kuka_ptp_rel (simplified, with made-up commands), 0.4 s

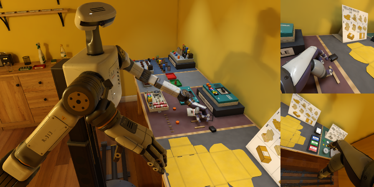R joints -50 71 96 119 93 -98 10, 326 -502 492, 0 0 -100, 100 0 0, 96, tips 15 -12 123, 21 106 124, 4 106 125, -13 107 122, -28 104 102. L joints 26 45 -45 62 -50 24 152, 612 304 42, 16 -71 -68, -99 -15 -8, 20, tips 15 -22 125, 15 -72 126, 7 -43 74, -10 -40 66, -22 -39 60. Torso joints 818. Base. Camera 408 -871 891, -16 86 -48, 99 16 -5

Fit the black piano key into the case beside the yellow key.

R: PTP_REL {A1 0.08, A2 -0.07, A3 0.18, A4 0.21, A5 0.09, A6 -0.17, A7 0.12}
L: PTP_REL {A1 8.71, A2 -1.56, A3 -19.39, A4 3.99, A5 13.25, A6 -28.99, A7 5.41}
L: GRIP(20.7)
